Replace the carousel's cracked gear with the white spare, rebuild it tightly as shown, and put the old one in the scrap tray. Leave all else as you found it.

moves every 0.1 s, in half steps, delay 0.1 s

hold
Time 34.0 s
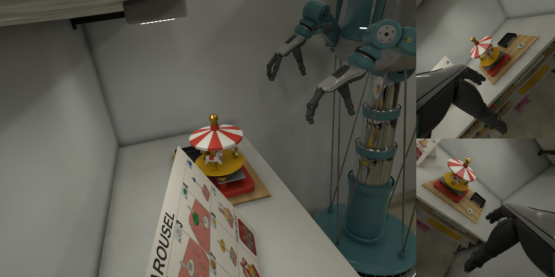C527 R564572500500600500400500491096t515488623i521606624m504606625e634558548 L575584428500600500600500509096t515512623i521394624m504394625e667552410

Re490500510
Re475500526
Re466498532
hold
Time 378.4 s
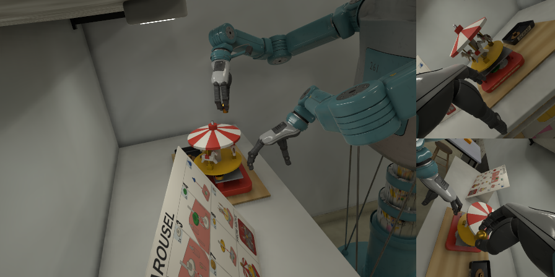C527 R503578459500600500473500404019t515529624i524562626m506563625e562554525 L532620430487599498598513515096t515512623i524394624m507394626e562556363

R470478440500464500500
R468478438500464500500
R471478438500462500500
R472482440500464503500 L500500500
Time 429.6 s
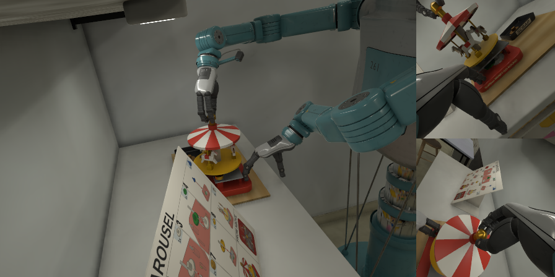C527 R492578437499600501456500410019t515529624i525563626m506563625e550531512 L528629430484599498598516514096t515512623i524394624m507394625e564561365

R500500500499584499500
R500500500500590500500
R499502499500600500500
R497500500500608500500
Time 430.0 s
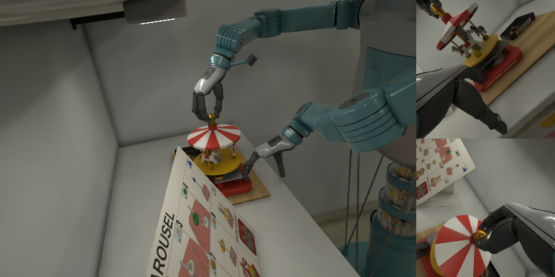C527 R493578437500600500416500446019t514529624i524563626m506563625e550527513 L528629430484599498598516514096t515512623i524394624m507394625e564561365

R497500500500614500500e481494417
R497500500501616501500
R497500500501614501500
R500500500501590501500
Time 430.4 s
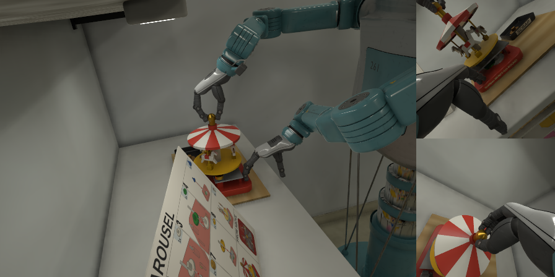C527 R493578437500600500405500532019t514528625i524562626m506562625e546526497 L528629430484599497598517514096t515512623i524394624m507394625e564561365

R500500500501546501500t504513496i499494498m500497499
hold
hold
Lm499504502
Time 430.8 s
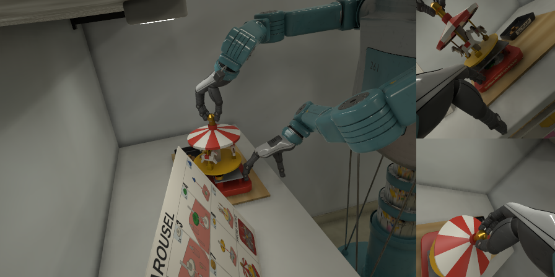C527 R493578437499600501426499567019t513528624i524562626m506563625e546528485 L528629430484599498598516514096t515512623i524394624m507394625e564561365

Rt502507499i499497499m500498499
Rt499500500i500499500m500499500
R497500500499474499500t500499500i500501500m500501500e499490527
R497500500499430499500t500499500i500502500m500502500
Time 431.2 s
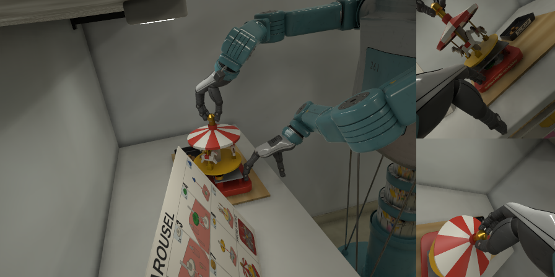C527 R493578437499600501425499566021t513527625i524563626m506563625e546528485 L528629430484599498598517514096t515512623i524394624m506394626e564561365

R499502501500398497500t500498500i500503500m500503500 Lm500504500
R500502503501388499500t500498500i500503500m500503500e515496604
R500502500500386500500t501495500i500507500m500505500
R501500499499388499500t501497500
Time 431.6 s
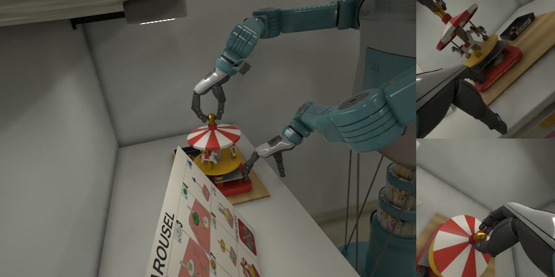C527 R492578438499600501400499500027t514524625i524566626m506566625e547526502 L528629430484599498598517514096t515512623i524394624m506394625e564561365

R501502499499394499500t501499500i500504500m500503500e518502556
R499500501497404500500
R497498500497412500500m500501500
R499502501499414499500
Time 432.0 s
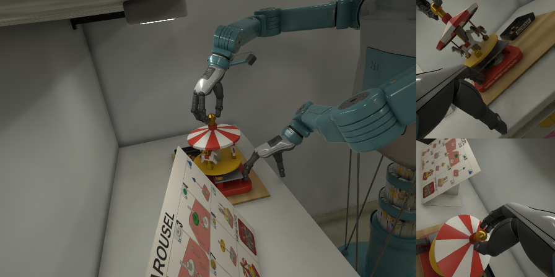C527 R493578438499600501426500432033t514523625i524571626m506570625e551527514 L528629430484599498598516514096t515512623i524394624m506394625e564561365

R499502499499416499500i500499499
R499500499499416499500
R499500499500416500500
R499502499500416500500
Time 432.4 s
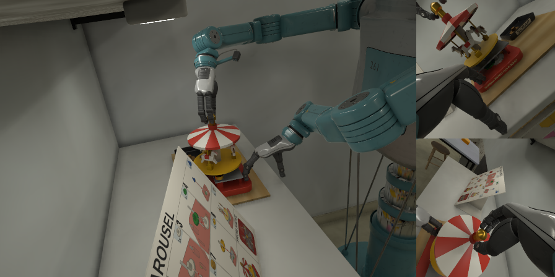C527 R492578438500600500479500402032t515523625i524570625m506570625e549532509 L528629430484599498598516514096t515512623i524394624m506394625e564561365

R500502500500426500500
R501500499500458500500
R500498500501486501500
R499500501501498501500
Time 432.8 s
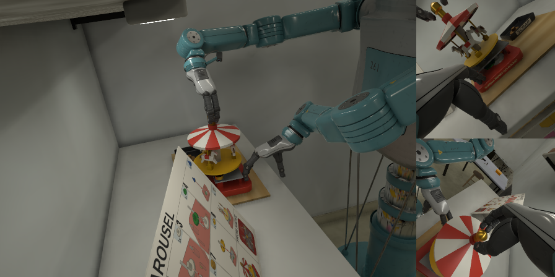C527 R493578437501600499520499402032t515523625i524570625m506570625e546533493 L528629430484599498598516514096t515512623i524394624m507394625e564561365

hold
hold
Rt501505500i500497500m500496500
R499500501500502500500t501511500i500492500m500491500
Rt500513500i500489500m500488500
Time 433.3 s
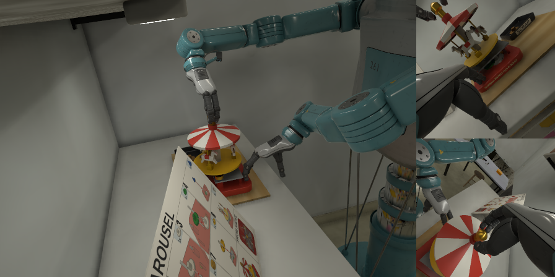C527 R493578437500600499521499402031t515524625i524569625m506570625e546533492 L528629430484599498598516514096t515512623i524394624m506394625e564561365

R500500500500502500500t500506500i500494501m500495500
R500502500t501512496i498497498m500496497
R499504501500502500500t503525490i497492496m499491495
Rt504533485i497487494m499487493
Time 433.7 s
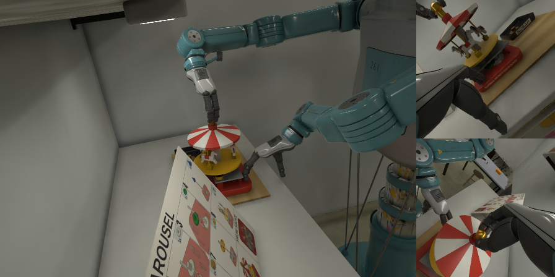C527 R492578437500600499519499402020t515529625i524564626m507564626e546533493 L528629430484599498598516514096t515512623i524394624m506394625e564561365

R500500500500506500500t504530486
R500500497500524500500t503531486i498482494m499484493
R499500499500544500500
R499500499500554500500
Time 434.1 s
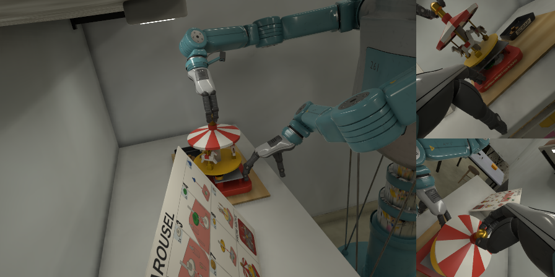C527 R492578438500600500507500400017t515532624i524564625m505563625e547533497 L528629430484599498598516514096t515512623i524394624m506394625e564561365

R499500499500556500500e513492561
R499500499500556500500
R499500499500556500500
R499498499499558501500
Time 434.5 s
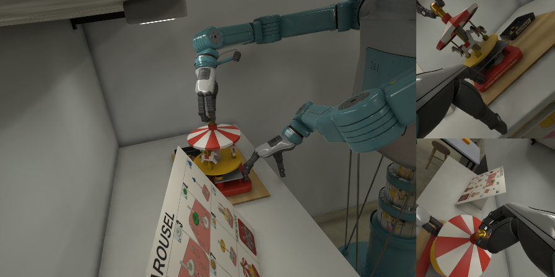C527 R493578437500600500472500404016t515531624i525564625m505562624e549533509 L528629430484599498598516514096t515512623i524394624m506393625e564561365

R499500499499558501500
R499500499499556499500
R497498500499556499500
R497498500500558500500e497478494
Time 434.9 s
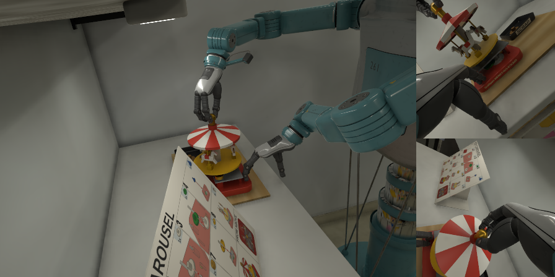C527 R493578437500600499432499427016t515531624i525563625m505562624e551529514 L528629430484599498598516514096t515512623i524394624m506393625e564561365

R497500500501558501500
R496500499501558501500
R496498501500558500500
R496498501500558500500t508533486i497486495m501486494
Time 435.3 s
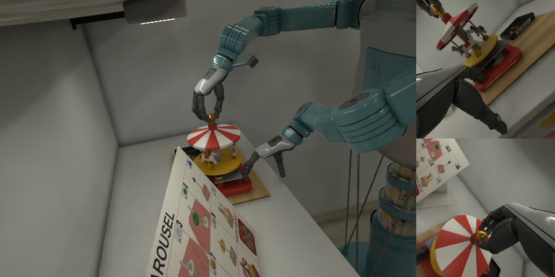C527 R493578437499600500410499456016t511531624i525562625m505562625e550526513 L528629430484599498598516514096t515512623i524394624m507393625e564561365

R496498501500556500500e490490465 Lm500505501
R496498501500544500500t511532486
R500500500500488500500 L500500500500500500500
Rt514532486i496487495m499485493
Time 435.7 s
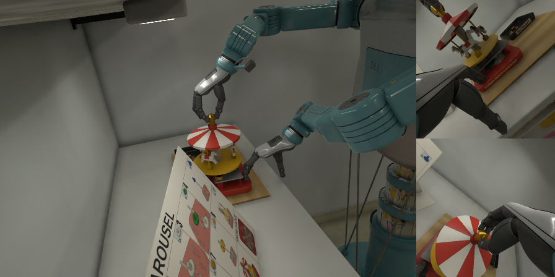C527 R493578437499600499400499490015t508532623i525561624m507563625e548525507 L528629430484599498598517514096t515512623i524394624m507394625e564561365

hold
R499500499 Lm500502501
Lm500501501
R499500499500504500500t513533486i496485494
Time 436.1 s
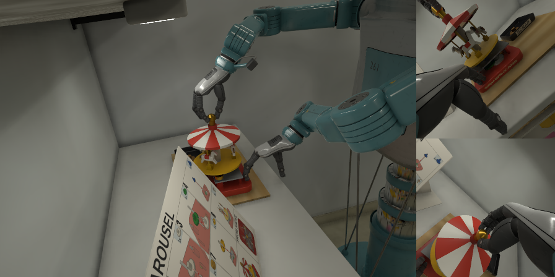C527 R493578437499600499402499479016t511532624i525562625m507563625e549525509 L528629430483599497598517514096t515512623i524394624m507396626e564561365

R499500499500516500500 L499504499
R499500499500526500500 L499506499m499500500
R499500499500532500500 Lm500499500
R499500499501532499500t514533485
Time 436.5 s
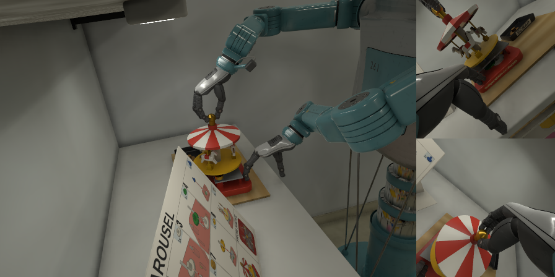C527 R493578437498600499400498491016t510532624i524562625m507563625e549525508 L528629430483598497597517514096t515512623i524394624m506396626e564561365

R499500499501524499500 Lm500499500
R500500500500516500500
R499500501500514500500t516533485m499484493 Lm500499499
R499500501500514500500
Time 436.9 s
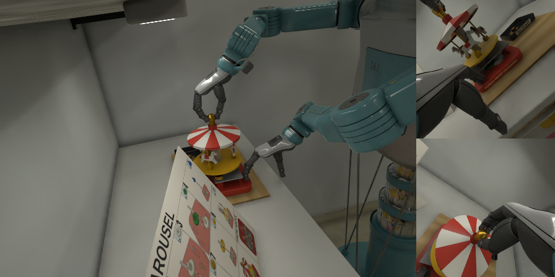C527 R493578437498600499400499506016t510532624i524562625m507563625e548526504 L528629430483598497597517514096t515512623i524394624m506395626e564561365

R500500500500498500500t518533485 L500500500500500500500m500499500
hold
hold
hold
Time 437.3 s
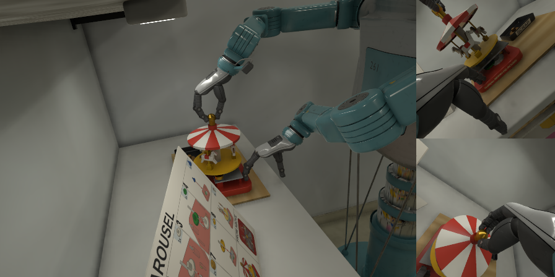C527 R493578437498600499400498505016t510532624i524562625m507563625e548526504 L528629430483598497597517514096t515512623i524394624m506393625e564561365

Rt519533485i497484494
Rt515528489i497487495m499487494
Rt507511497i499495498m499495498
Rt499500500i499501500m500501500
Rt500499500i499501500m500501500
Rt501498500i499502500m500502500
Rt501498500i500502500m500502500
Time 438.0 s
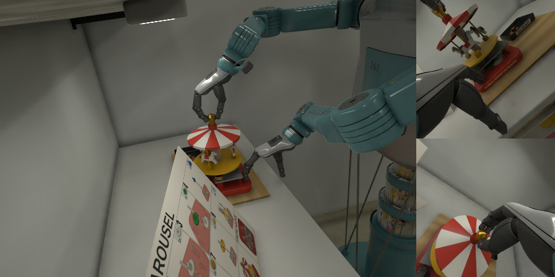C527 R493578437498600499400499506020t509529624i524564625m507565625e548526504 L528629430483598497597517514096t515512623i524394624m506393625e564561365

Rt502495500i500505500m500505500
Rt504488500i500511500m500510500
Rt504485500i500516500m500514500
Rt503485500i500516500m500515500
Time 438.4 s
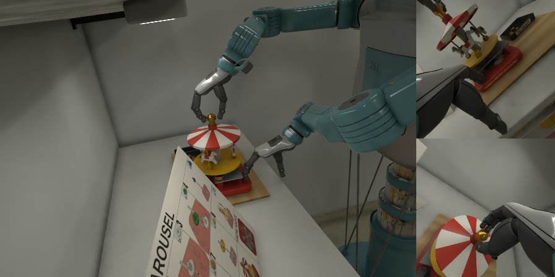C527 R493578437499600499400499506036t512521624i524572625m507573625e548526504 L528629430483598497597517514096t515512623i524394624m506393625e564561365

Rt502490500i500509500m500509500
hold
Rt501498500
hold
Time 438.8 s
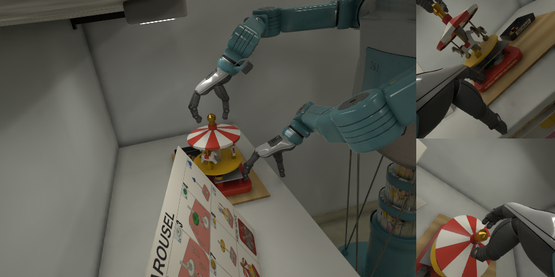C527 R493578437499600499400499506060t515509624i524584625m507584625e548526504 L528629430483598497597517514096t515512623i524394624m506393625e564561365

R500498500 L500498500
R500486500 L500486500
R500470500 L500472497
R501454501 L501458484500504497500
R503448506 L505450466500508494500
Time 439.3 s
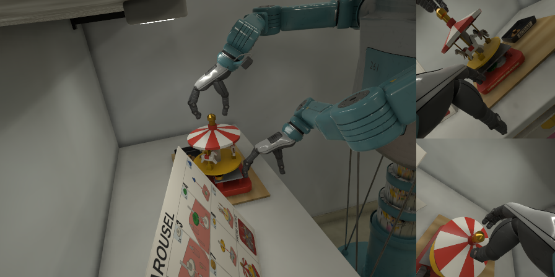C527 R493574437499600499400499506060t515509624i524584625m507584625e548524504 L528625429483599497598517514096t515512623i524394624m506393625e564560364

R517452528500496500500 L508448438500514492500e492454419
R535460553501490499500 L510452415500518489500e502444395
R546466573501488499500 L512454405500520489500e516442384
R552472581500486497500 L512454405500520486500e528442385
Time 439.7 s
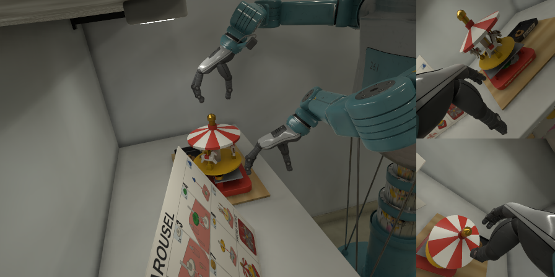C527 R498564445499600500400499501060t515509624i524584625m507584625e550520511 L530614415489599499599511503096t515512623i524394624m506394625e562551348

R550476580500486497500 L512456408500520486500e538444392
R545478574501488499500 L510458415500520489500e546446402
R536484558501490499500 L508468435500514492500
R524488538500494497500 L507478456499508493500
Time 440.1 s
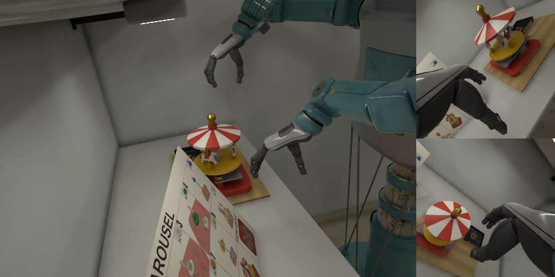C527 R508559461499600500400499492060t515509624i524584625m507584625e559518530 L532605397497600500599503488096t515512623i524394624m506394625e570539325

R512494520500496497500 L503490477500504494500
hold
L499500499500500500500
hold
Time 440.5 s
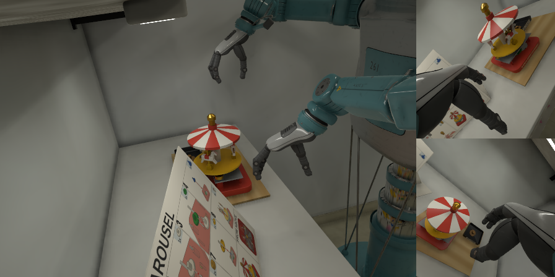C527 R510558464500600500401500489060t515509624i524584625m507584625e563518535 L533603392500600500599500486096t515512623i524394624m506394625e574536319

hold
hold
hold
hold
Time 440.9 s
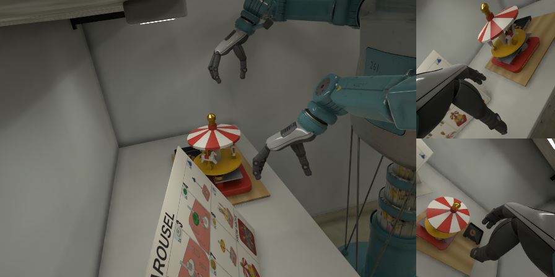C527 R510558464500600500401500489060t515509624i524584625m507584625e563518535 L533603393500600500599500486096t515512623i524394624m506394625e574536319

hold
hold
hold
hold
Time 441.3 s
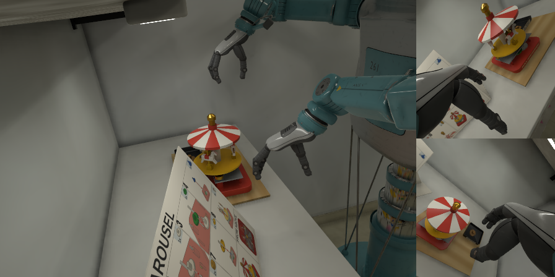C527 R510558464500600500401500490060t515509624i524584625m507584625e563518535 L533603392500600500599500486096t515512623i524394624m506394625e574536319

done
